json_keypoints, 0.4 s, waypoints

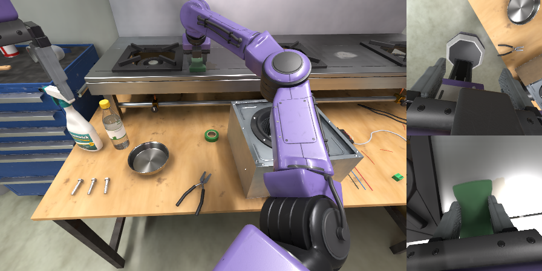R 632 -597 271, 35 -36 -87, -71 -71 1, 47. L 421 -51 441, 0 0 -100, 0 -100 0, 94. Camera 106 -59 584, 49 -53 -69, -74 -68 0
{"right": {"points": [590.6, -553.8, 374.6, 656.2, -573.4, 270.5, 608.7, -620.7, 271.1]}, "left": {"points": [421.3, -50.6, 560.6, 421.4, -107.7, 440.7, 421.4, 6.3, 440.6]}}

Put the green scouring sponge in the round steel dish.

{"right": {"points": [537.7, -611.4, 373.4, 603.3, -630.9, 269.4, 556.4, -677.5, 269.6]}, "left": {"points": [421.1, -51.6, 560.7, 421.2, -108.6, 440.8, 421.1, 5.4, 440.7]}}
